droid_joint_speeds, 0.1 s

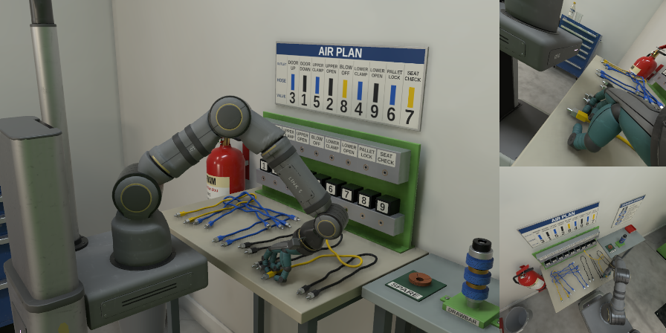R joints 31 45 -15 98 28 82 -140, 304 -170 850, -34 6 -94, 7 100 4, 13, tips 14 22 90, 14 58 91, 5 37 62. Torso joints 554. Base. Camera -360 -957 1426, 58 76 -28, 80 -61 0

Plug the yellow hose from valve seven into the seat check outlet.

[0.01, 0.02, 0.01, -0.02, 0.00, 0.00, 0.00, 0.84, 0.000, 0.000, 0.000, 0.000, 0.000, 0.000, 0.000, 0.000, 0.000, 0.001, 0.000, 0.000, 0.00]
